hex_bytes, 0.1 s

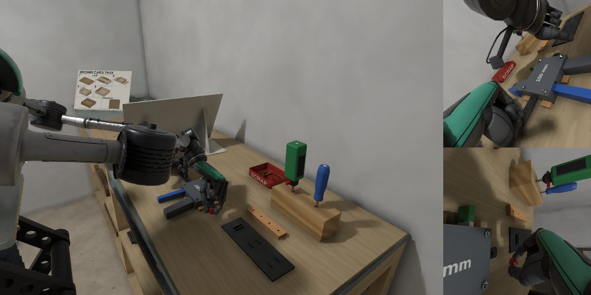R -27 456 602, -12 81 -57, 98 -1 -22, 3, tips 15 34 124, 16 60 126, 6 44 66, -10 42 59, -21 41 53. L -130 466 819, 27 96 -2, -96 27 10, 0, tips 21 -44 80, 17 -48 125, 7 -43 74, -10 -40 66, -23 -38 59. Base. Camera 508, 0 40 92, 100 0 0

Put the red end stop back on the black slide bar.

7F08007EA800800800FFF800800800800800800800800800800800800800800800800800800800800800FFF800800800800800800800800800800800800800800800800800800
